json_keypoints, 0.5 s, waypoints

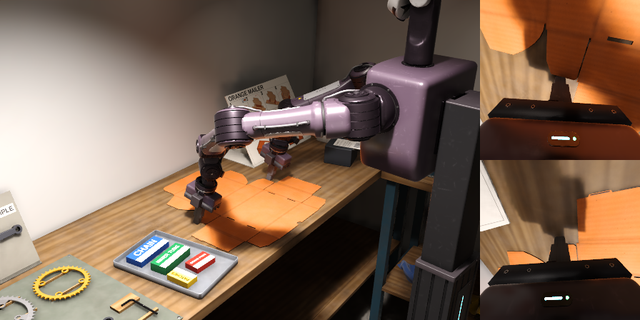R 642 -112 865, 26 0 -97, -97 -3 -26, 0. L 592 294 864, 25 6 -97, -94 -20 -26, 0. Base. Camera -602 1311 1770, 64 -65 -41, -71 -70 1
{"right": {"points": [610.8, -112.5, 980.7, 651.4, -111.7, 867.3, 632.0, -112.3, 862.2]}, "left": {"points": [561.8, 286.5, 980.0, 582.5, 291.5, 861.5, 601.4, 295.5, 866.6]}, "base": [0.0, 0.0, 0.000]}

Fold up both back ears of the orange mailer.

{"right": {"points": [608.3, -100.1, 1014.8, 648.9, -96.1, 901.5, 629.2, -96.6, 896.3]}, "left": {"points": [563.0, 270.2, 1013.0, 584.2, 272.1, 894.4, 603.1, 276.1, 899.6]}, "base": [0.2, -0.2, -0.001]}
